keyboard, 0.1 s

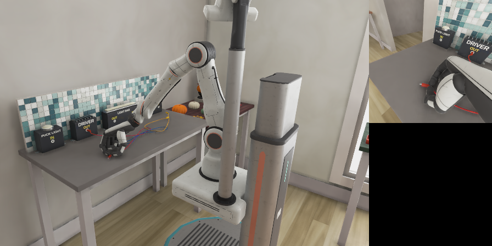R -351 617 1171, -12 90 -42, -96 0 28, 0, tips 25 54 154, 26 77 157, 9 62 95, -14 57 85, -30 58 77. Base. Camera 615, 1 35 94, 100 -2 0

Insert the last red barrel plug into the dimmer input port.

> d1 r5 thumb 0 1 -1 index 0 -1 -1 middle 0 0 -1 little 0 1 -2
